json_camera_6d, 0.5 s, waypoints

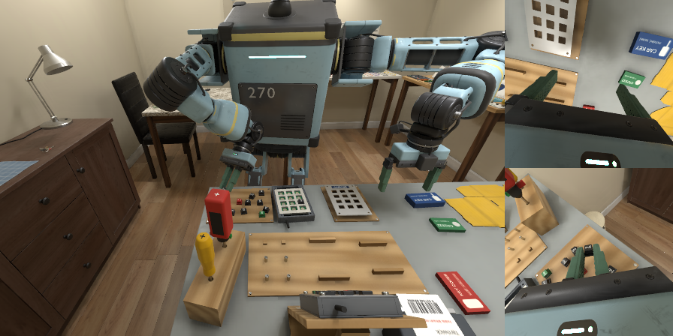R -84 60 741, -38 90 -21, -82 -22 53, 17. L 411 49 617, 2 85 53, 100 -2 -1, 110. Base. Camera 510, -3 -85 -53
{"right": {"position": [-0.084, 0.060, 0.741], "rotation": [-0.433, -0.369, -0.823, -0.820, -0.219, 0.529], "gripper": 0.017}, "left": {"position": [0.411, 0.049, 0.617], "rotation": [0.004, -0.525, 0.851, 1.000, -0.016, -0.014], "gripper": 0.110}, "base": [0.000, 0.000, 0.000]}

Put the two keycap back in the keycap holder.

{"right": {"position": [-0.098, 0.097, 0.768], "rotation": [-0.307, -0.454, -0.836, -0.860, -0.245, 0.448], "gripper": 0.014}, "left": {"position": [0.410, 0.050, 0.617], "rotation": [0.004, -0.525, 0.851, 1.000, -0.016, -0.014], "gripper": 0.110}, "base": [0.000, 0.000, 0.000]}
